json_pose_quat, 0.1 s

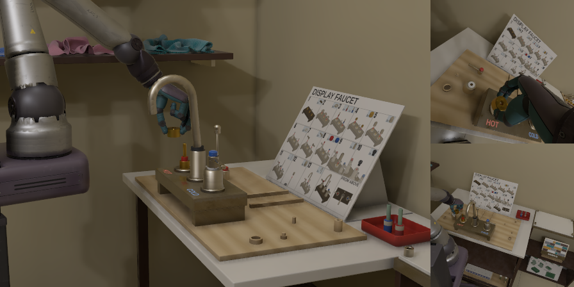R 437 63 180, 0 0 -100, 93 -37 0, 27, tips 15 24 124, 24 65 126, 6 67 125, -10 42 56, -22 42 51. Base. Camera -380 -1370 479, 54 82 -20, 84 -55 0
{"arm": {"position": [0.437, 0.063, 0.180], "rotation": [0.003, -0.827, -0.563, -0.001], "gripper": 0.027, "thumb": [0.015, 0.024, 0.124], "index": [0.024, 0.065, 0.126], "middle": [0.006, 0.067, 0.125], "ring": [-0.010, 0.042, 0.056], "little": [-0.022, 0.042, 0.051]}, "base": [0.000, 0.000, 0.000]}

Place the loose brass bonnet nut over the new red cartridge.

{"arm": {"position": [0.442, 0.023, 0.177], "rotation": [0.001, -0.815, -0.580, -0.001], "gripper": 0.012, "thumb": [0.017, 0.043, 0.119], "index": [0.023, 0.056, 0.123], "middle": [0.006, 0.057, 0.122], "ring": [-0.010, 0.043, 0.056], "little": [-0.021, 0.042, 0.051]}}
